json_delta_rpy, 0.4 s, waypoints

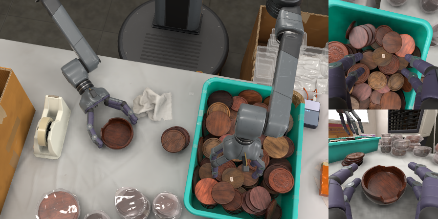R 769 -86 40, 65 73 -21, 74 -67 -1, 130, tips 22 -75 176, 22 75 177, -22 75 177, -22 -75 177. L 863 334 144, 21 2 -98, 17 -99 2, 108, tips 22 65 176, 22 -62 176, -22 -62 176, -22 62 176. Camera 1348 177 1550, -42 -7 -91, -19 98 1

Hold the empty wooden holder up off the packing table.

{"right": {"position": {"x": 1.8, "y": 1.2, "z": 0.5}, "rotation": {"roll": -0.1, "pitch": 0.0, "yaw": -0.2}, "grip": 0.87, "thumb": {"thumb_x": 0.0, "thumb_y": -0.4, "thumb_z": -0.1}, "index": {"index_x": 0.0, "index_y": 1.0, "index_z": -0.2}, "middle": {"middle_x": 0.0, "middle_y": 1.0, "middle_z": -0.3}, "ring": {"ring_x": 0.0, "ring_y": -1.0, "ring_z": -0.2}}, "left": {"position": {"x": 2.2, "y": 0.4, "z": -0.3}, "rotation": {"roll": 0.2, "pitch": -0.1, "yaw": 0.2}, "grip": 0.74, "thumb": {"thumb_x": 0.0, "thumb_y": 0.8, "thumb_z": -0.8}, "index": {"index_x": 0.0, "index_y": -3.7, "index_z": -0.8}, "middle": {"middle_x": 0.0, "middle_y": -3.6, "middle_z": -0.8}, "ring": {"ring_x": 0.0, "ring_y": 3.7, "ring_z": -0.8}}}
